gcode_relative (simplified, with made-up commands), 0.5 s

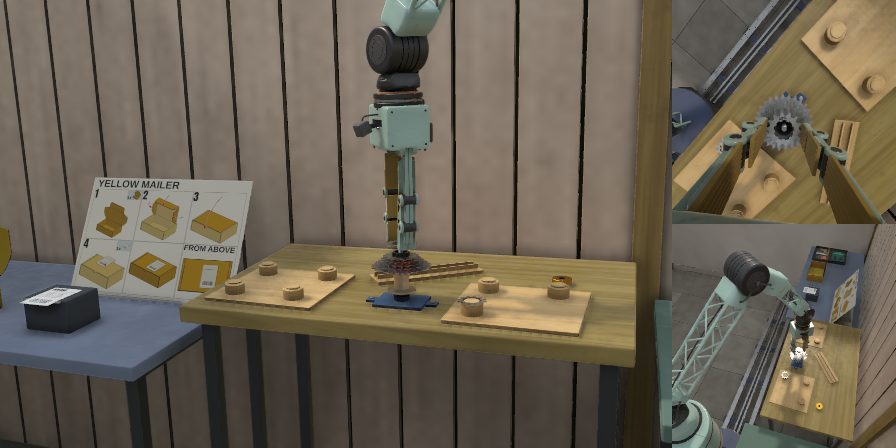R 651 -434 139, 0 0 -100, 58 -81 0, 56. Base. Camera 228 912 463, 37 -90 -21, -93 -37 -4

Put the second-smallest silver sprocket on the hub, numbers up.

G91 G1 X0.0 Y0.0 Z-15.4 A0.0 B0.0 C0.0 S46.8
